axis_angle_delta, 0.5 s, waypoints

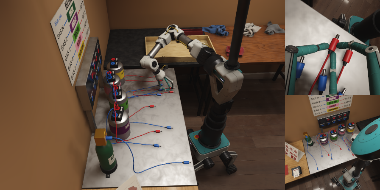R 252 -327 15, -51 14 -85, 26 96 0, 18, tips 0 -16 200, 15 9 199, -10 8 198. Base. Camera 848 792 1181, -22 -68 -70, -94 33 -2

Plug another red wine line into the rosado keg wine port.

position: -0.1 0.0 -0.6; rotation: -0.22 0.96 0.18 0.2; gripper: 0.0; thumb: 0.0 2.1 -0.8; index: -2.4 -1.5 -1.0; middle: 1.9 -1.3 -0.8
base: 0.0 0.0 0.0
